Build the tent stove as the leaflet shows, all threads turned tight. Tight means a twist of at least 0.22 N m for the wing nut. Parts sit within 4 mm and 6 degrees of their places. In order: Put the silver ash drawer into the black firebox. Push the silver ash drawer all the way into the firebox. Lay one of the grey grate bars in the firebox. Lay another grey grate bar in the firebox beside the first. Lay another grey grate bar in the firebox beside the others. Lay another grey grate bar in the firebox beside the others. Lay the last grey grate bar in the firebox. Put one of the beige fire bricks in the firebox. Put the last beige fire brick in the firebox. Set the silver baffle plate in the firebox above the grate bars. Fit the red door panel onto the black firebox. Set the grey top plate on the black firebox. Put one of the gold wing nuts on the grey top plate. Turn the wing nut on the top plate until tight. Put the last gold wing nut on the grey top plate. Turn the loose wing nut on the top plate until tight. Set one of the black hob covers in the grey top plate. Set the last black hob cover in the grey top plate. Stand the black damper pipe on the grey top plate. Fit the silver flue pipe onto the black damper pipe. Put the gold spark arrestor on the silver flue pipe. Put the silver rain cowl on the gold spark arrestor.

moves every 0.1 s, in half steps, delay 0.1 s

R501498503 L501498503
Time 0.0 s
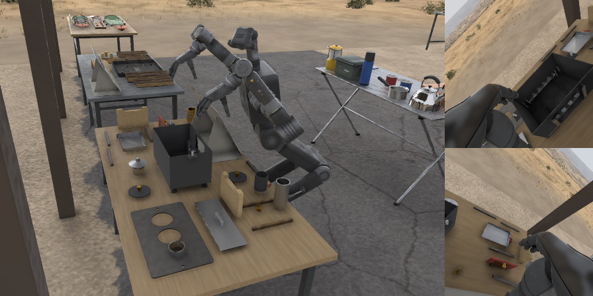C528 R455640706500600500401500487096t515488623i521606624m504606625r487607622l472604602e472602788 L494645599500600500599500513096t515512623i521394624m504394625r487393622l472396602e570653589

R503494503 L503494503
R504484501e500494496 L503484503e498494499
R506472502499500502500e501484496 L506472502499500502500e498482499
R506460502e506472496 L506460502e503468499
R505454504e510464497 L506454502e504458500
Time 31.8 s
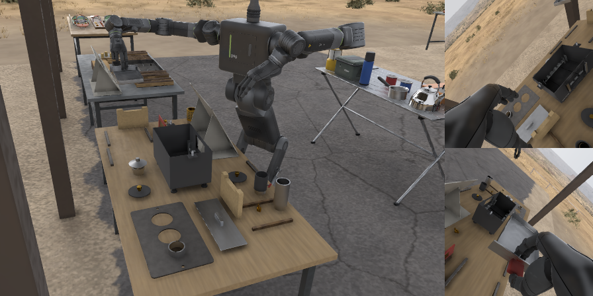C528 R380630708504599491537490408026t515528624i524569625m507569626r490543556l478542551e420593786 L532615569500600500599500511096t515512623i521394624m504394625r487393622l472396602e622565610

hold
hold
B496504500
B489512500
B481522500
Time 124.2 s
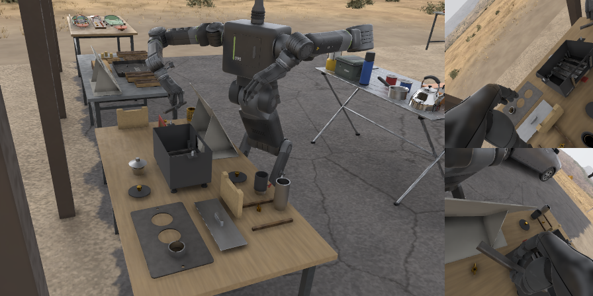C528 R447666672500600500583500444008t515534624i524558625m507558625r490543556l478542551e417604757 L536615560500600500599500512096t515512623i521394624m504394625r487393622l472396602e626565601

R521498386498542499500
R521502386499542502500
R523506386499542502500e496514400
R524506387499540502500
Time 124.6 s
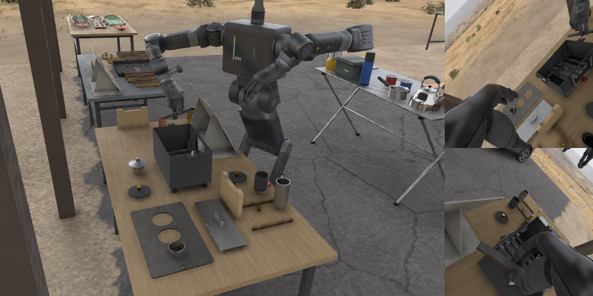C528 R451666650500600500565500424008t515534624i524558625m507558625r490543556l478542551e414609741 L536615560500600500599500512096t515512623i521394624m504394625r487393622l472396602e626565601

R526508388497540501500
R529508387497542501500
R528508389497542501500
R530508389500540500500
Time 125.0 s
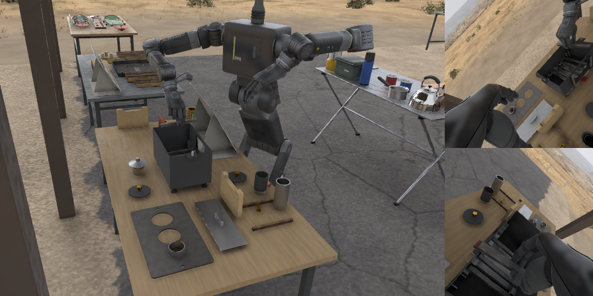C528 R457668627500600500542500409008t515534624i524558625m507558625r490543556l478542551e416612721 L536615559500600500599500512096t515512623i521394624m504394625r487393622l472396602e626565601

R531508392500540500500
R533506393499538502500
R531506403497536501500
R527504418497530501500
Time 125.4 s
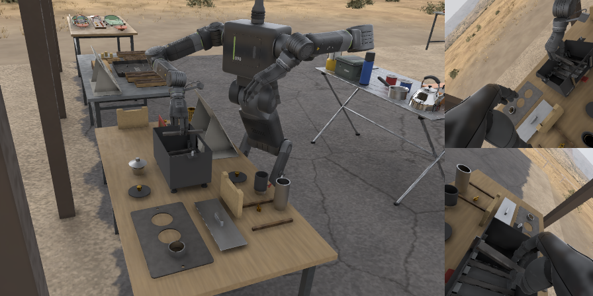C528 R463670605500600501517500401008t515534624i524558625m507558625r490543556l478542551e424617700 L537615559500600500599500512096t515512623i521394624m504394625r487393622l472396602e626565601

R516502453499520502500
R505500482
hold
hold
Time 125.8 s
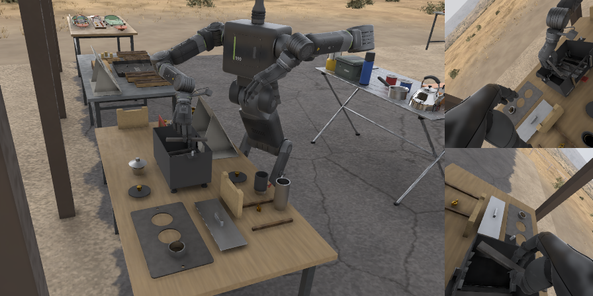C528 R467671594500600500503500400008t515535624i524558625m507558625r490543556l478542551e431619689 L537615559500600500599500512096t515512623i521394624m504394625r487393622l472396602e626565601

hold
hold
hold
R499496504
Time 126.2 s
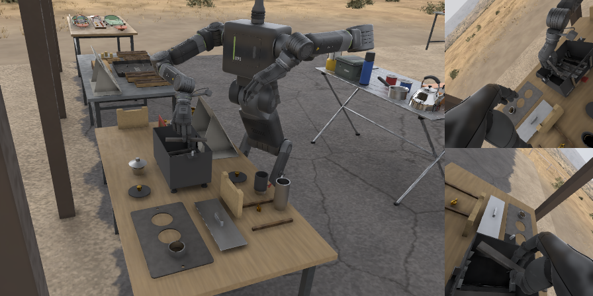C528 R467671594500600500503500400008t515534624i524558625m507558625r490543556l478542551e431619689 L536615560500600500599500512096t515512623i521394624m504394625r487393622l472396602e626565601

hold
hold
hold
hold
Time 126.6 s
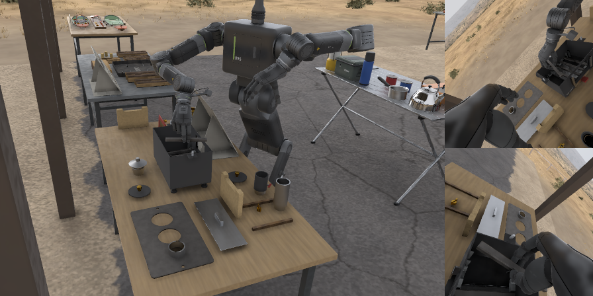C528 R467671594499600500503500400008t515534624i524558625m507558625r490543556l478542551e431619690 L536615559500600500599500512096t515512623i521394624m504394625r487393622l472396602e626565601

R501510503498502499500
R499526502e504508500
R501544503500498500500
R499552502500492500500
R501560503500480500500
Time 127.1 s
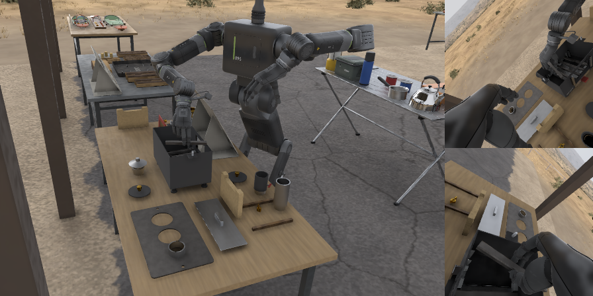C528 R467676594500600500503500400008t515534624i524558625m507558625r490543556l478542551e431620690 L537615559500600500599500512096t515512623i521394624m504394625r487393622l472396602e626565601

R499562504500468500500
R499560502500460500500
R499560504500460500500
R499558502498470499500
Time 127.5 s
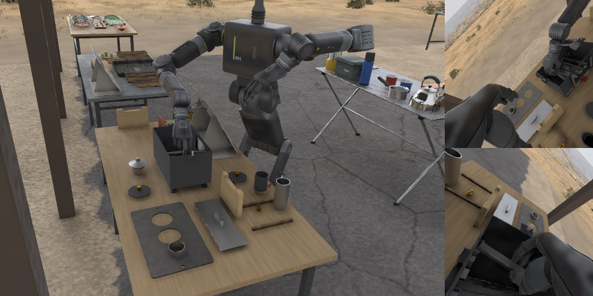C528 R467688594500600500521500402008t515534624i524558625m507558625r490543556l478542551e434624690 L537615559500600500599500512096t515512623i521394624m504394625r487393622l472396602e626565601

R499556502498482499500
R501548503
R501536503
R499526502
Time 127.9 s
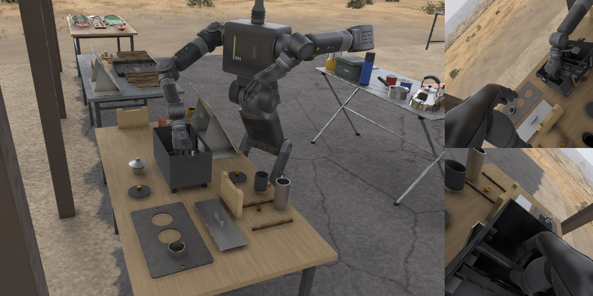C528 R467700594500600500535500406008t515534624i524558625m507558625r490543556l478542551e437629688 L537615559500600500599500512096t515512623i521394624m504394625r487393622l472396602e626565601

R499522504e508506490
R499510502
R501502503
hold
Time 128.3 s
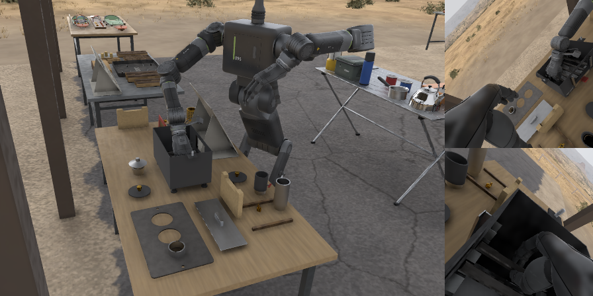C528 R467705594500600500535500406008t515534624i524558625m507558625r490543556l478542551e439631688 L537615559500600500599500512096t515512623i521394624m504394625r487393622l472396602e626565601

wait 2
R499498502t502518494i498491497m498490496
Rt501506498i499497499m499497499
Rt500499500i500501500m501500500
Rt500499500i500501500m501501500
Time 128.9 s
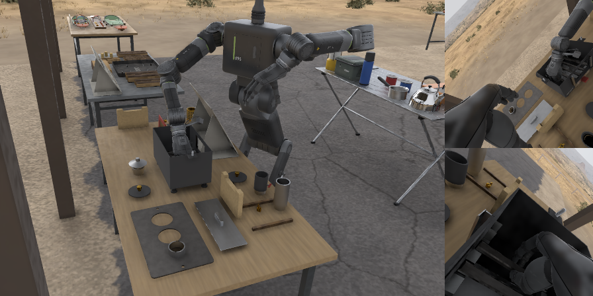C528 R467705594500600500535500406009t515534624i524558625m506558626r490543556l478542551e439631688 L537615559500600500599500512096t515512623i521394624m504394625r487393622l472396602e626565601

Rt500499500i500502500m501502500
Rt500499500i500502500m500502500
Rt500496500i500506500m500506500r500499501l500499501
Rt500496500i500505500r500497503l501498503
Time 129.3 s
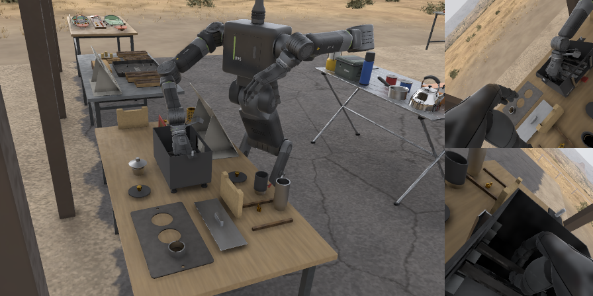C528 R467705594500600500535500406014t515531624i524560625m508561626r490543556l478542551e439631688 L537615560500600500599500512096t515512623i521394624m504394625r487393622l472396602e626565601

Rt500498500m499503500r500498506l501498505
hold
R500496504r500500503
R500486504r500500502l500500502
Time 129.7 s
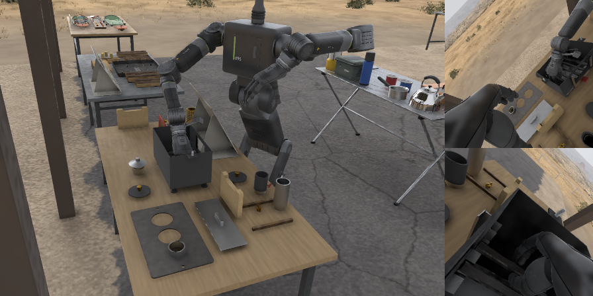C528 R467705594500600500535500406022t515528624i524565626m507565626r490540561l479539556e439631688 L537615559500600500599500512096t515512623i521394624m504394625r487393622l472396602e626565601

R499474504r500500502
R499456504r500500502l500500502
R497440507r500500502
R496422509r500500502l500500502
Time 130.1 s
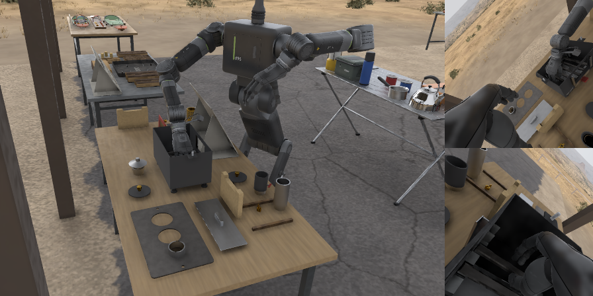C528 R467701594500600500535500406022t515528624i524565626m507565626r490540564l478539558e437629688 L537615559500600500599500512096t515512623i521394624m504394625r487393622l472396602e626565601

R498412512
R498404512
R498402512l501500500e472450506
R496414509
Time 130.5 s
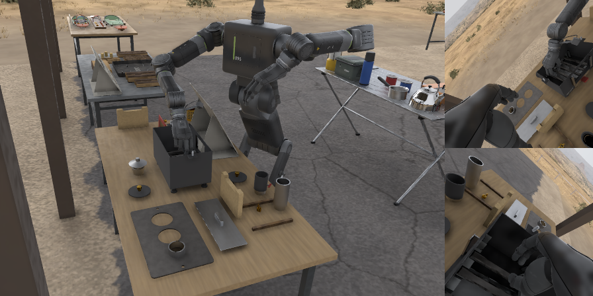C528 R466685596500600499535499406022t515528624i524565626m507565626r490540566l478539560e431622691 L536615559500600500599500512096t515512623i521394624m504394625r487393622l472396602e626565601

R497430507
R500460506
hold
R499496504
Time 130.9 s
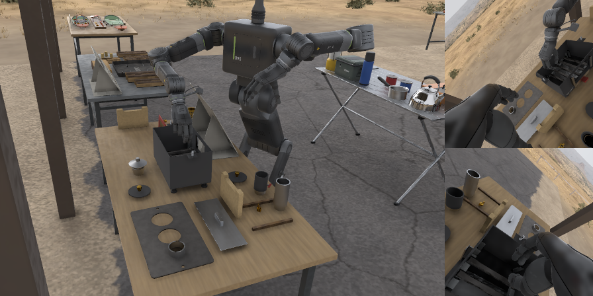C528 R466671597500600499535499406022t515528624i524565626m507565626r490540566l479539560e428615692 L537615559500600500599500512096t515512623i521394624m504394625r487393622l472396602e626565601

hold
hold
hold
R480494535t500497500i500502500m500503500
R461492568502498501500t500493500i500507500m500507500
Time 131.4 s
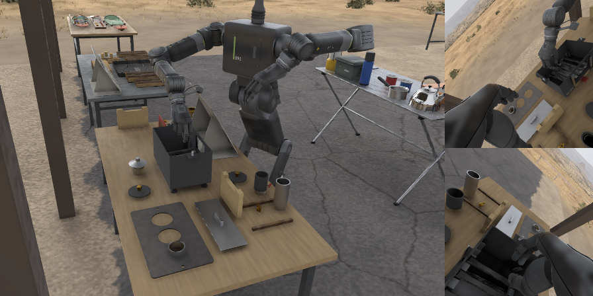C528 R466671597500600500535500406022t515528624i524565626m507565626r490540566l479539560e428615692 L537615559500600500599500512096t515512623i521394624m504394625r487393622l472396602e626565601

R443492596
R443494602504500501500e457484593
R441498603504500501500e463482595
R439500601e469480597
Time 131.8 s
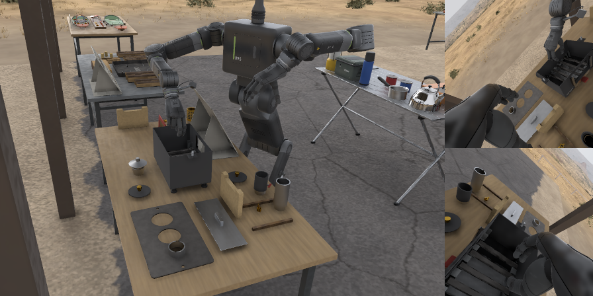C528 R457670612499600501535501407035t515522624i524572626m507572626r490540566l479539560e420613707 L536615560500600500599500512096t515512623i521394624m504394625r487393622l472396602e626565601

R439502601504500500500
R440504599504500500500
R438506600
R437510602502498501500
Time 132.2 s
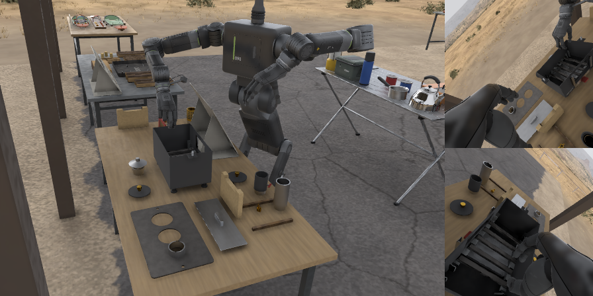C528 R445670631499600503535503407036t515522624i524572626m507572626r490540566l479539560e415610726 L537615559500600500599500512096t515512623i521394624m504394625r487393622l472396602e626565601

R438510600502498501500
R438512600504500501500
R438514598504500501500
R439516596
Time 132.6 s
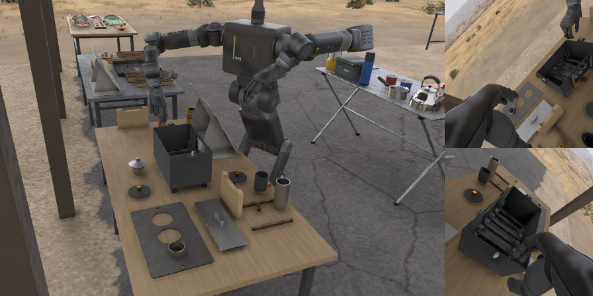C528 R432673650498600504536505407036t515522624i524572626m507572626r490540566l479539560e415607746 L536615560500600500599500512096t515512623i521394624m504394625r487393622l472396602e626565601

R438518598504500501500
R438518598
R438520600504500500500
R438520598504500501500
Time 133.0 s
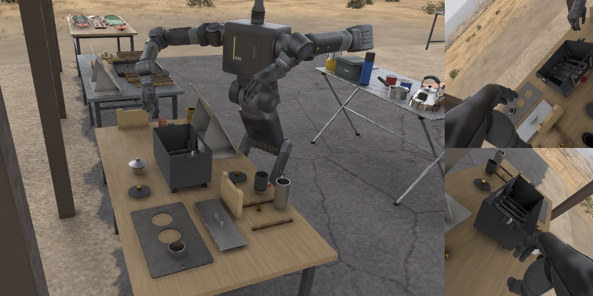C528 R420676669497600506536507407036t515522624i524572626m507572626r490540566l479539560e418603761 L536615560500600500599500512096t515512623i521394624m504394625r487393622l472396602e626565601

R439520596504498501500
R441522597504498501500
R441522597504500501500
R443522598506500502500
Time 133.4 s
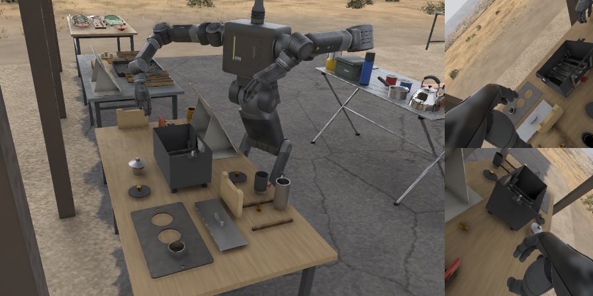C528 R408680688497600508536509407036t515522624i524572626m507572626r490540566l479539560e422599772 L536615560500600500599500512096t515512623i521394624m504394625r487393622l472396602e626565601

R443520598
R443520598506498502500
R444520600506498502500
R445520597506498502500
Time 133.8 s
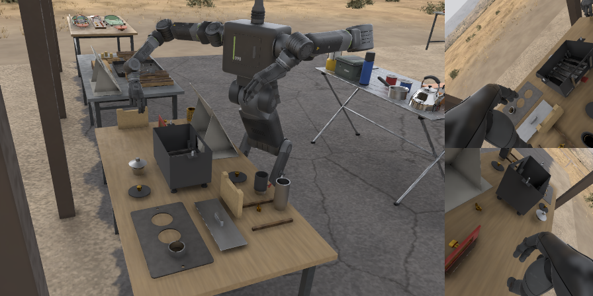C528 R396685708495599511536512408036t515522624i524572626m507572626r490540566l479539560e425596778 L536615560500600500599500512096t515512623i521394624m504394625r487393622l472396602e626565601

R446518601506500502500
R446518599507500503500
R453514593507500503500
R461512579
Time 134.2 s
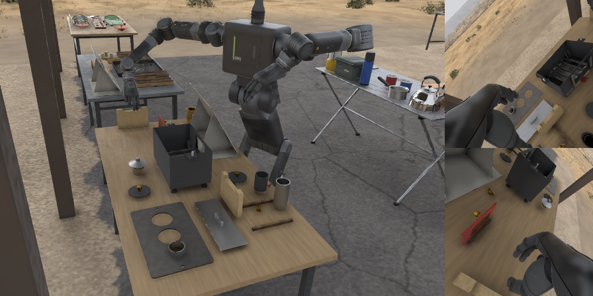C528 R385689727494599514537516408036t515522624i524572626m507572626r490540566l479539560e426594780 L536615560500600500599500512096t515512623i521394624m504394625r487393622l472396602e626565601

R475506548504500501500
R490502520
hold
hold
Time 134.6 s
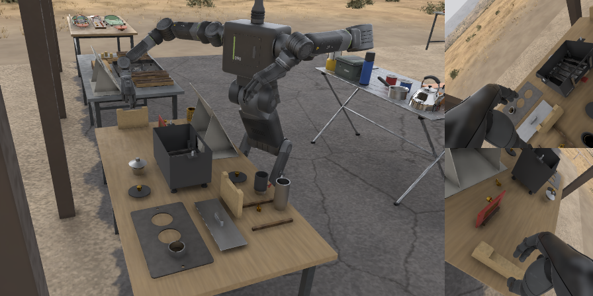C528 R379691738493598517537518409036t515521624i524572626m507572626r490540566l479539560e426595779 L536615560500600500599500512096t515512623i521394624m504394625r487393622l472396602e626565601

hold
hold
R501498498
R501498496
hold
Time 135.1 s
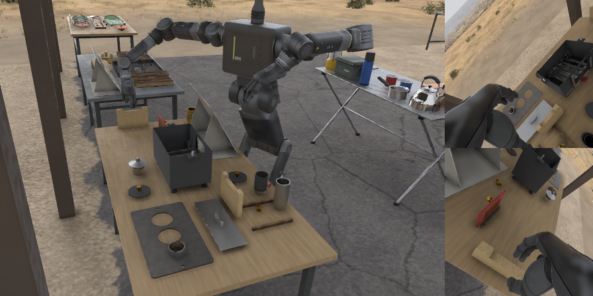C528 R379691738493598517537519409036t515521624i524572626m507572626r490540566l479539560e426595779 L536615560500600500599500512096t515512623i521394624m504394625r487393622l472396602e626565601

R501498496
hold
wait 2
R503514499
R503530499
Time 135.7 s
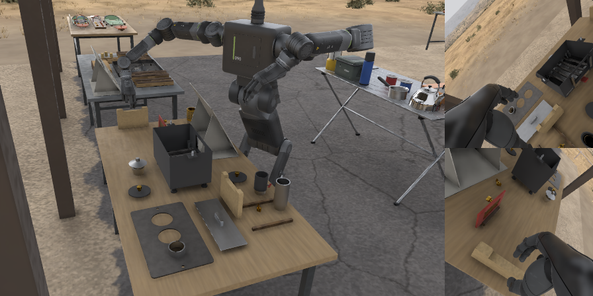C528 R379691737493598517537518409036t515521624i524572626m507572626r490540566l479539560e426595779 L536615560500600500599500512096t515512623i521394624m504394625r487393622l472396602e626565601

R505542498
R503542497502500501500
R503536499
R501528498
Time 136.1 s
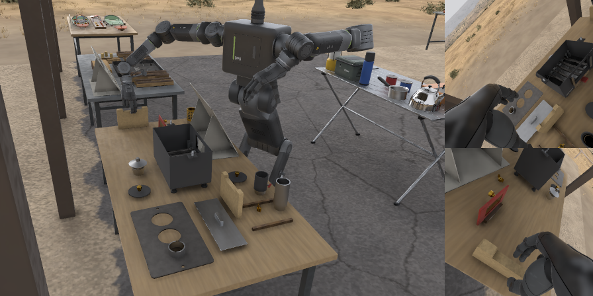C528 R380699737493598518537519409036t515521624i524572626m507572626r490540566l479539560e425599777 L536615560500600500599500512096t515512623i521394624m504394625r487393622l472396602e626565601

R500516500
hold
hold
hold
